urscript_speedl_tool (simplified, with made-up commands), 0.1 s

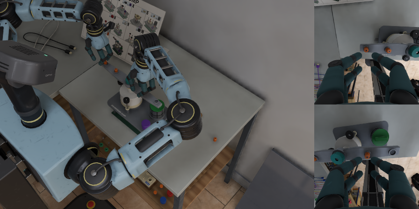R -66 988 795, -14 99 -5, 65 6 -76, 18, tips 19 -17 131, 19 17 131, -19 17 131, -19 -17 131. L -226 973 943, 0 100 0, 75 0 -66, 20, tips 19 19 131, 19 -18 131, -19 -18 131, -19 18 131. Base. Camera 1230, 0 81 59, 100 0 0

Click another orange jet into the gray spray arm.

right: speedl(in_tool([0.000, 0.013, 0.011, -0.05, 0.27, -0.11]), a=5)
right: rq_move(213)
right: set_thumb([0.000, 0.000, 0.000])
right: set_index([0.000, 0.000, 0.000])
right: set_middle([0.000, 0.000, 0.000])
right: set_ring([0.000, 0.000, 0.000])
left: speedl(in_tool([0.000, 0.000, 0.000, 0.00, 0.00, 0.00]), a=5)
left: rq_move(208)
left: set_thumb([0.000, 0.000, 0.000])
left: set_index([0.000, 0.000, 0.000])
left: set_middle([0.000, 0.000, 0.000])
left: set_ring([0.000, 0.000, 0.000])
set_base([0.000, 0.000, 0.00])
